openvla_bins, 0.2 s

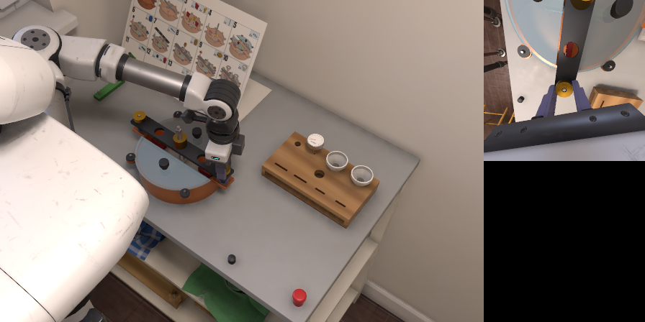R -41 16 1269, 0 61 79, 25 -77 59, 31. Base. Camera 1949, 1 -61 -80

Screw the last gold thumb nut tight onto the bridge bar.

128 128 128 127 179 195 1 128 128 128
